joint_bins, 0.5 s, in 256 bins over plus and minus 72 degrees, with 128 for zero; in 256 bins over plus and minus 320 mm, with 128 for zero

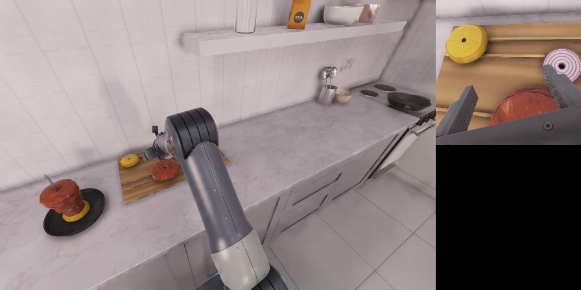R joints -5 50 72 35 17 135, 737 91 113, 67 22 -71, 33 -94 2, 83. Torso joints 579. Base. Camera 18 114 701, 69 -36 -63, -46 -89 0

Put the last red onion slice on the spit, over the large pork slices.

136 151 86 92 159 162 191 128 128 128 128
